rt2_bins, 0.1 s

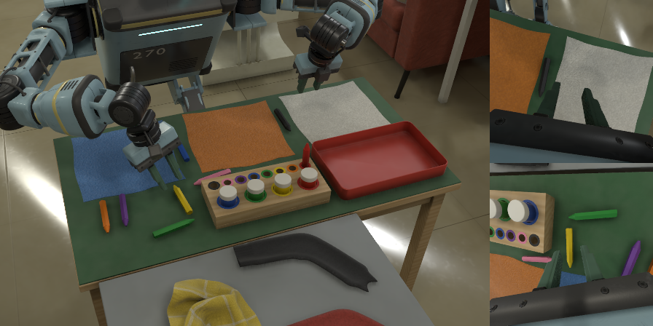R 594 -124 853, 16 28 -95, 30 -93 -23, 31. L 387 316 870, -34 0 -94, 0 100 -1, 37. Base. Camera 1518 -305 1731, -70 27 -67, 35 94 1

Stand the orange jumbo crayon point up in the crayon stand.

0 128 117 127 122 139 122 183 128 128 128 128 128 128 170 128 128 128
